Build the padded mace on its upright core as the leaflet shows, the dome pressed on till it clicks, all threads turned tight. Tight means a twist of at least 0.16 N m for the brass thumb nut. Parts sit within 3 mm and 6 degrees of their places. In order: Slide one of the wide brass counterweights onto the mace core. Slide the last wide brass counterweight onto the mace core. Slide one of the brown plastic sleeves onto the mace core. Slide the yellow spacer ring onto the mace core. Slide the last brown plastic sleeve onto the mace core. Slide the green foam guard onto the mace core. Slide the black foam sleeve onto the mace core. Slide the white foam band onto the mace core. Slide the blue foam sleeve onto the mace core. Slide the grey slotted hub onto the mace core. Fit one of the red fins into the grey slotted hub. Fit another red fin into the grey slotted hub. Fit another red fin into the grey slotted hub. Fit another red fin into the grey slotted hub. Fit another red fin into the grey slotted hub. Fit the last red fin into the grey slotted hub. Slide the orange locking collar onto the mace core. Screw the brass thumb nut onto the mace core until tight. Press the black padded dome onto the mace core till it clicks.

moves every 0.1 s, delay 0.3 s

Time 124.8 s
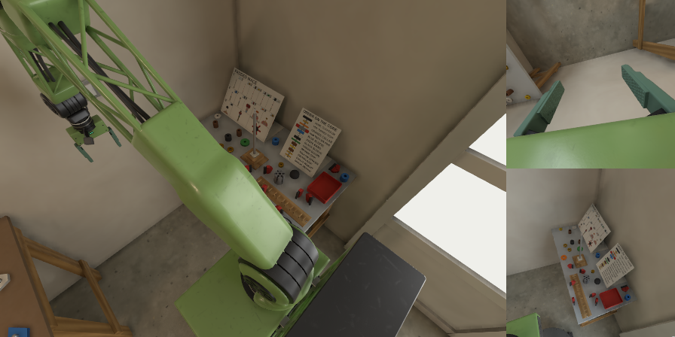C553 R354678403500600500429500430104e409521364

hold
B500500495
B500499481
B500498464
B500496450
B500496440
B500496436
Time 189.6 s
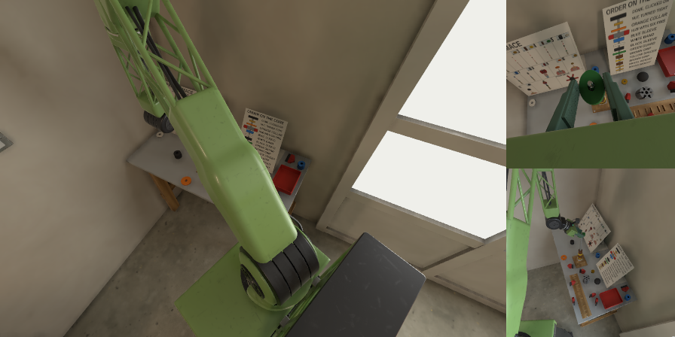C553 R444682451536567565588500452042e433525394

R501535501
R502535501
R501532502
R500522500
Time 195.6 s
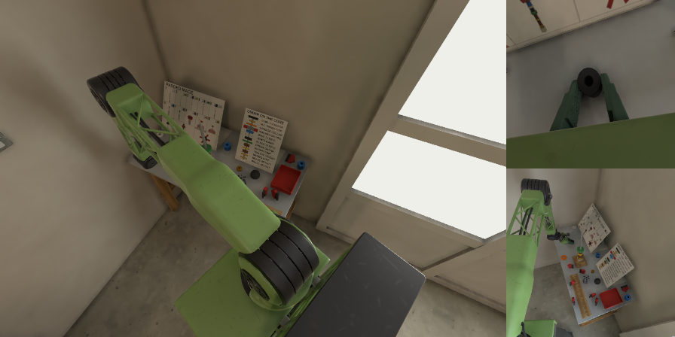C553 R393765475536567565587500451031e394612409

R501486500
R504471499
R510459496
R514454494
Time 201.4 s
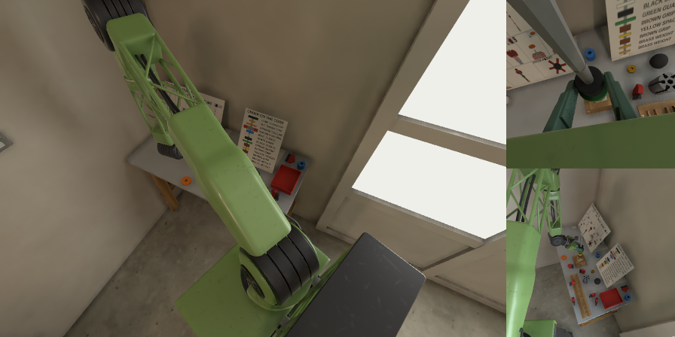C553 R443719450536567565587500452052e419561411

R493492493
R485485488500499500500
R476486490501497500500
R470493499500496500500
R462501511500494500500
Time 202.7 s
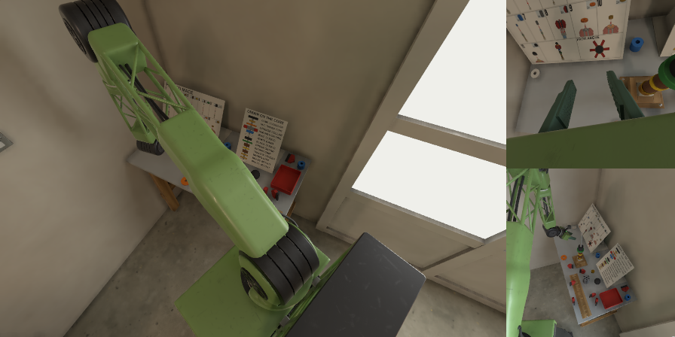C553 R405723465515567573598500480057e408567406

R462521537500484501504
R463521537500484501500
R463520537501485501500
R463520537501486501500
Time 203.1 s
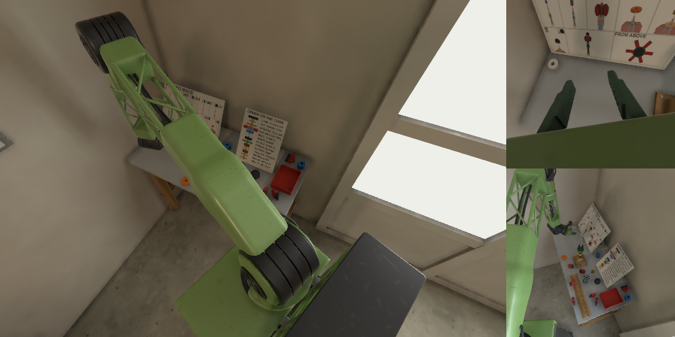C553 R390731479501567574600499500059e408575410

R464520537500486501500
R465520538500487501500
R466521537500489501500
R468521535500492500500
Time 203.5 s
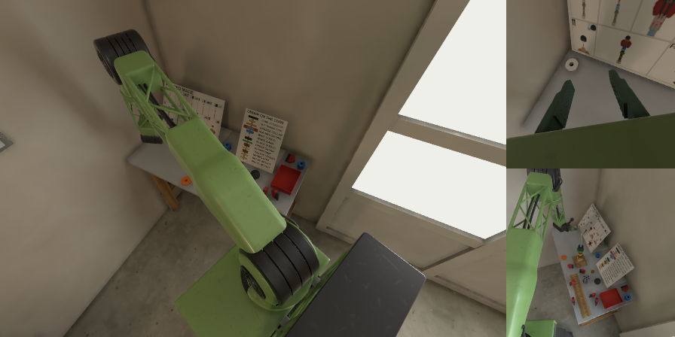C553 R371741498483567572597499524061e410592418

R472519533500495500500
R480516525
R489513515
R495507507
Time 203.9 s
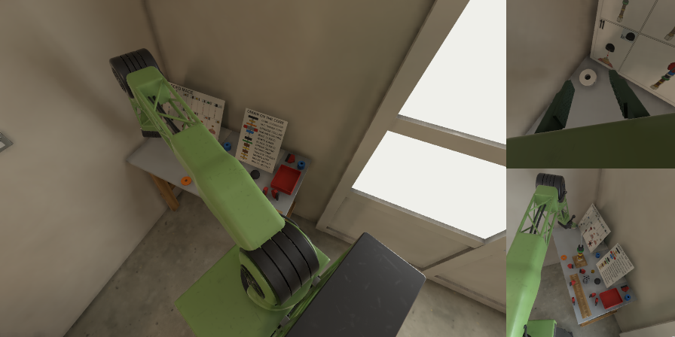C553 R357750513474567569594499535061e410608422

hold
hold
R501501500
hold
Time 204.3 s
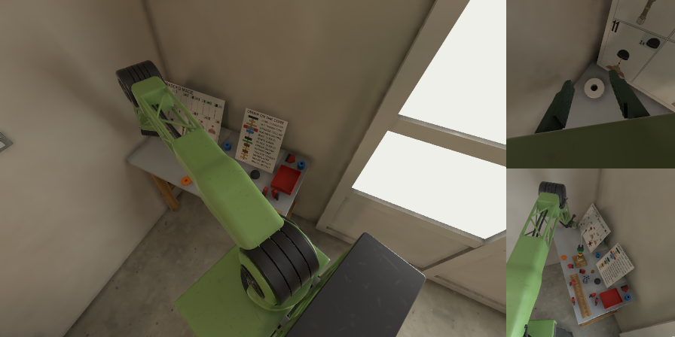C553 R354753517474567569593500536061e410614423

hold
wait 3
R500508501
R499517503
R498524504
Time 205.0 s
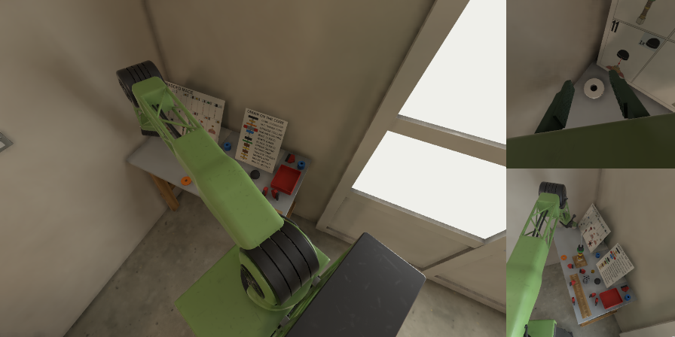C553 R354754517474567569593500536061e410614423

R497523504500499501490
R498519502
R499513502
R499506501
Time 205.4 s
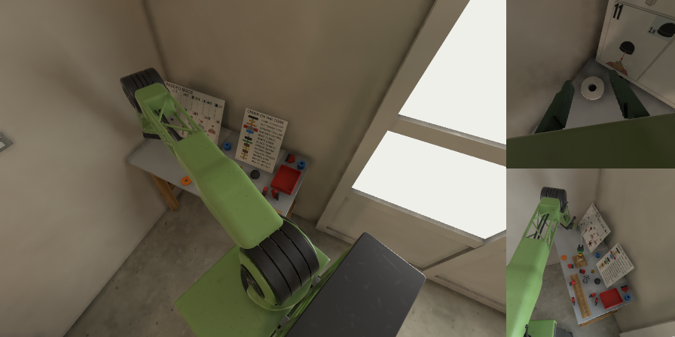C553 R353763519473567569593500536060e410624424

hold
R500500500
R500500500500500500477
hold
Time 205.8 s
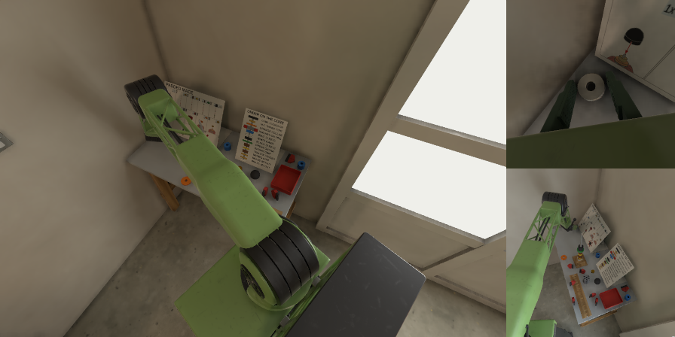C553 R353766519473567569593500536051e410628424

hold
hold
hold
hold
hold
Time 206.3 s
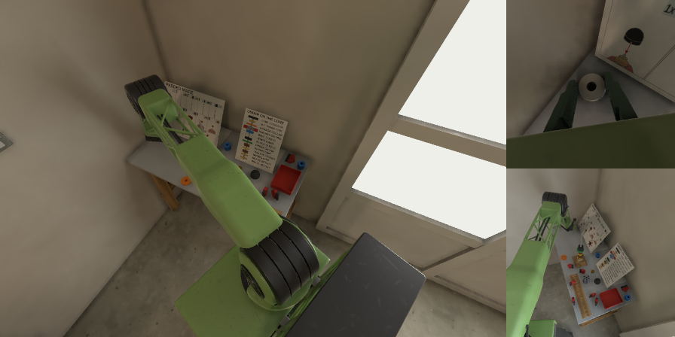C553 R353766519473567569593500537042e410628424

hold
hold
hold
hold
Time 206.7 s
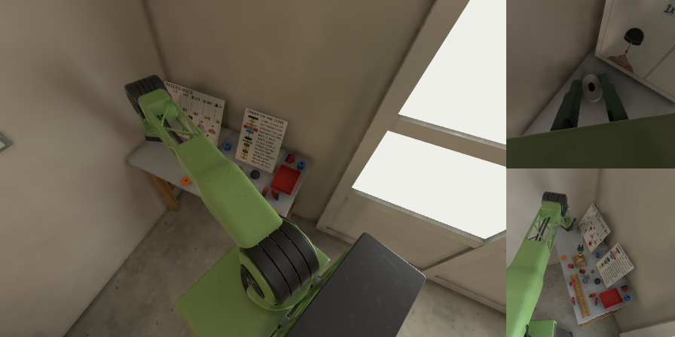C553 R353766519473567569593500536032e410628424

hold
R499500500
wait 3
R503487496
R508474492500501500500
R515463486500503499500
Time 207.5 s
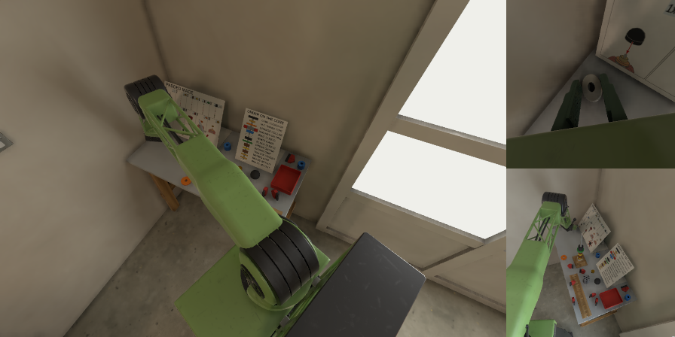C553 R352766519473567569593500537031e409628424

R521461483500504499500
R526460480500506500500
R529460479500508500500
R529462479500508499500
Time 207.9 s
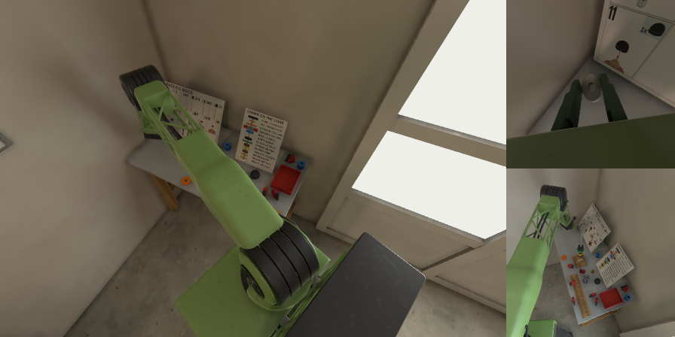C553 R357754515475567570594500534031e410610423

R530462478500509499500
R531462478499510500500
R531463478499510500500
R532463479500511499500
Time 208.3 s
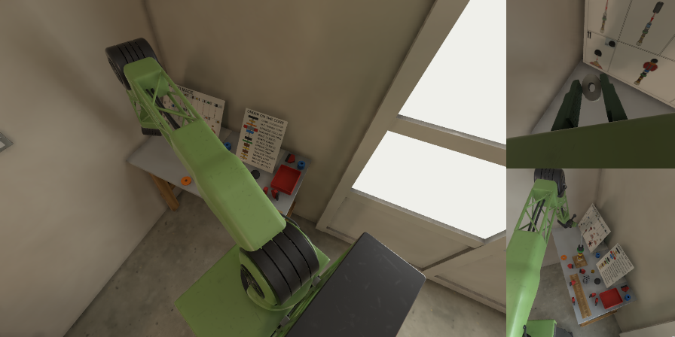C553 R368739507481566572597500526031e412593420

R532463479500511499500
R532462478500511499500
R532462478500512499500
R532464477499512499500
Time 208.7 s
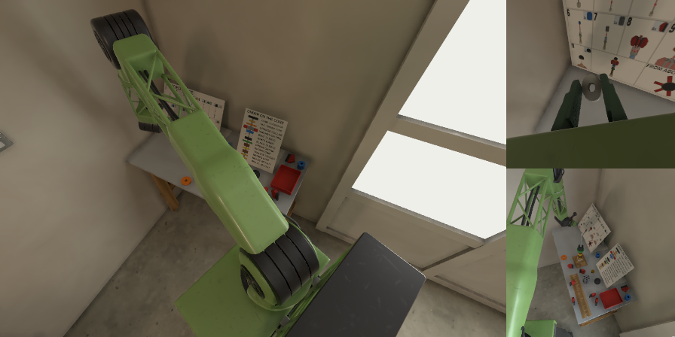C553 R381722497491566574599501511031e415573415

R533465477499511500500
R535466476500511500500
R535467475500511499500
R535469474500511499500
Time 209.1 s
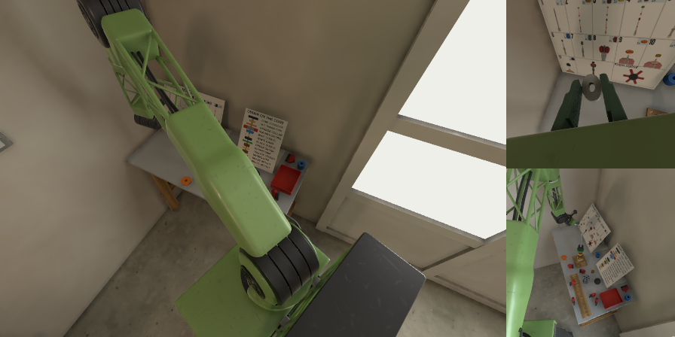C553 R397703486505567574600500493031e420551406

R537470473499511499500
R538472473499510499500
R537473472500509500500
R538475471500509500500
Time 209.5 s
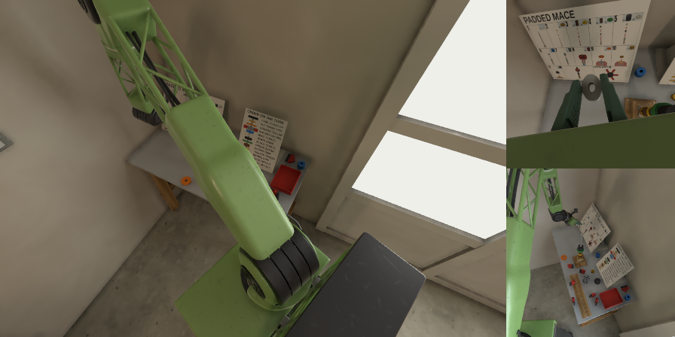C553 R411691476515566573598501479031e425539400

R539477471499508499500
R537480473499506499500
R534483475500505500500
R526490480500503500500
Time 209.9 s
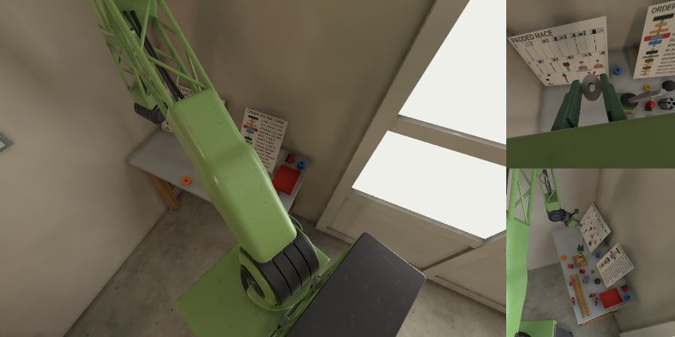C553 R427678464525567570594501466031e432525393

R517496487
R508499494
R503500498
hold
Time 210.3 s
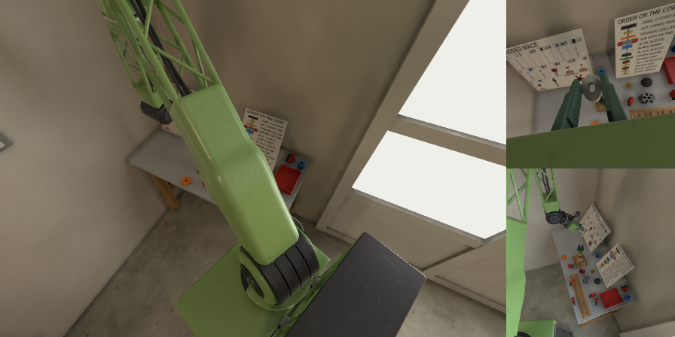C553 R441671453529567568592501460031e438516389

hold
R500508500
R500515501
R499520501
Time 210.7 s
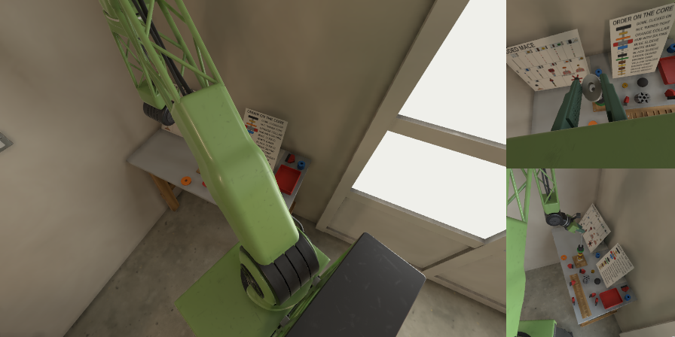C553 R444671451530567568592500460031e440516388

R500520499
R500520499
R500521500
R500521500
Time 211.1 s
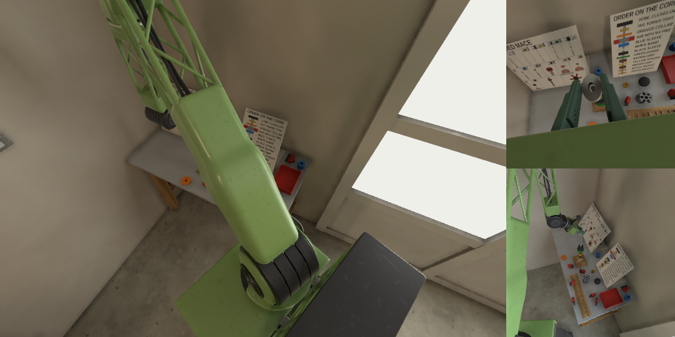C553 R444678451530567568591500460031e436522393

R500524499
R500529501
R500533502
R501534501
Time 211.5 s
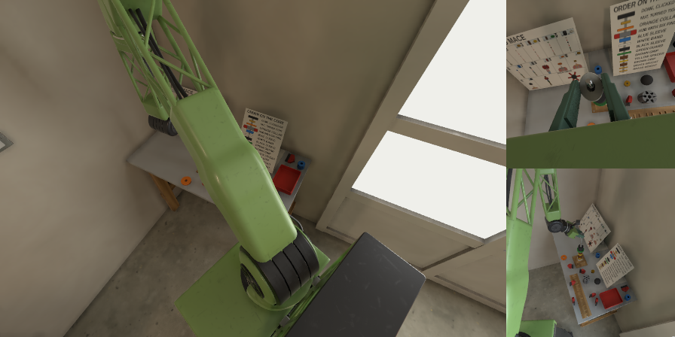C553 R443684452530566569591501460038e432529398

R501536502
R501531502
R500521500
R500521499
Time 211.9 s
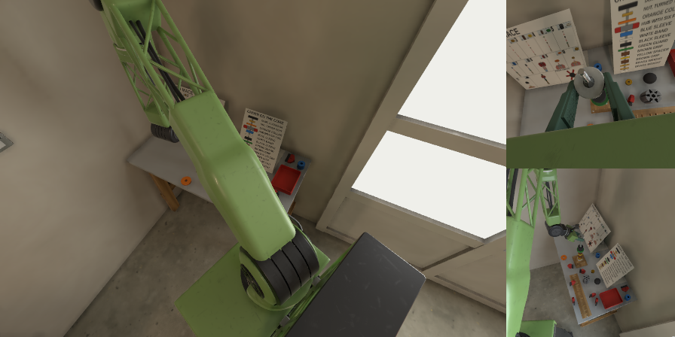C553 R443693451530566569592501460041e429536402

R500524500
R500520500
R500513500
R500507500
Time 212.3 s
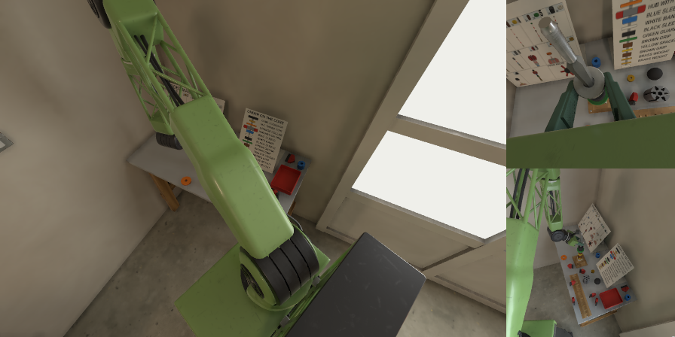C553 R443705451530567568591500460043e425547407

R500502500
hold
hold
R500500500500500500514
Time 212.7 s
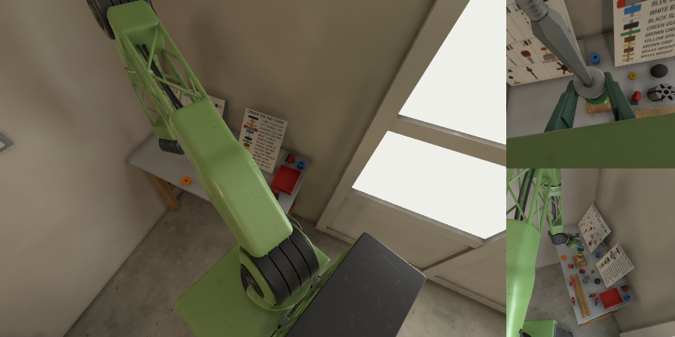C553 R444711451530567568592500460043e423553410

hold
hold
hold
hold
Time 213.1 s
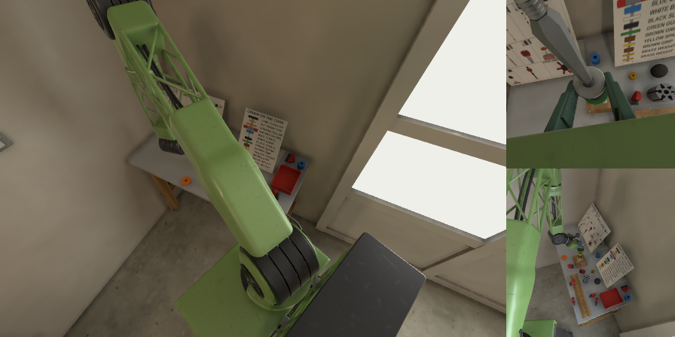C553 R443711451530567568592500460045e423553410

hold
R498494492
R497486484
R501480477
R509480475
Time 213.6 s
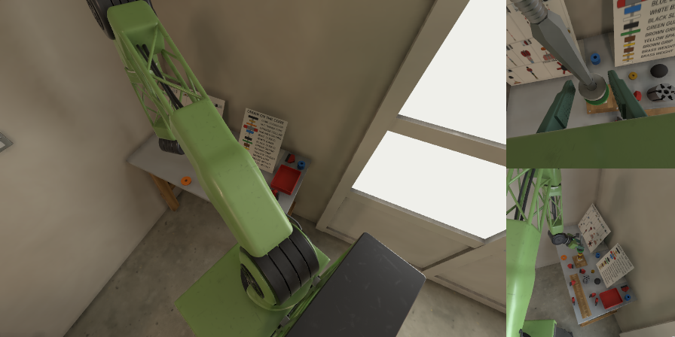C553 R443711451530567568592500460058e423553410

R517484475
R522487476
R519490482
R512493488
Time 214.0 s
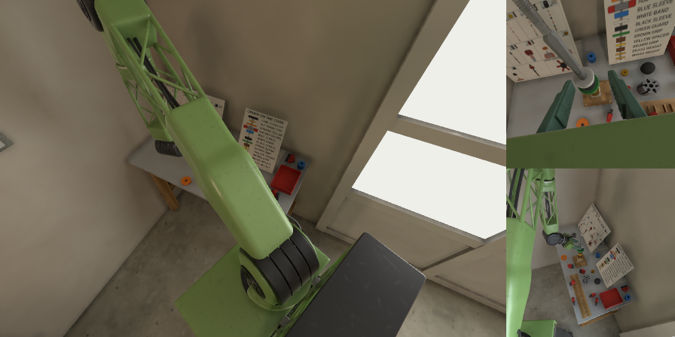C553 R447702439530567568592500460058e423544403

R505497494
hold
hold
hold
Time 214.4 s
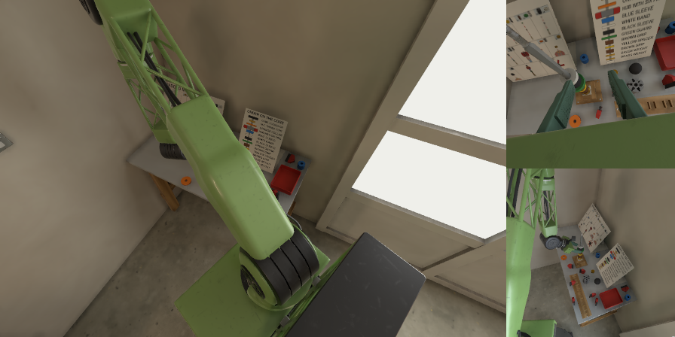C553 R452699433530567568592500460058e424542402

B499505494
B496513483
B492523471
B489532461
B485540451
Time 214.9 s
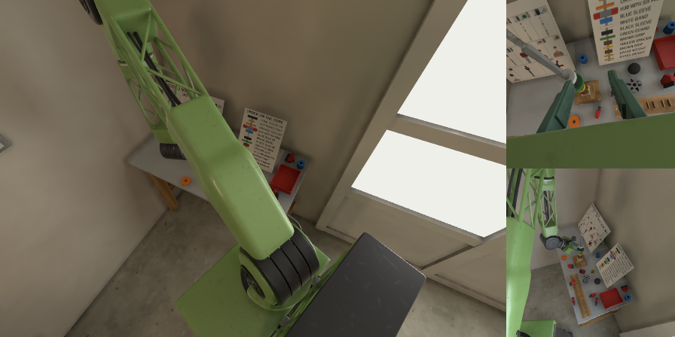C553 R452699433530567568591500460058e424542402

B480546442
B475551435
B471555430
B467556427
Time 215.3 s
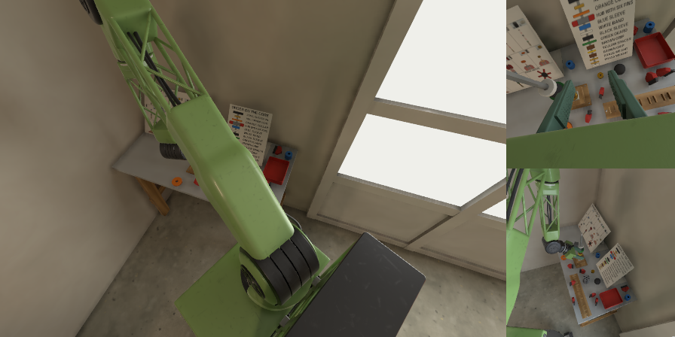C553 R452699433530567568592500460058e422542402

B463555426
B460552426
B459548428
B460542433
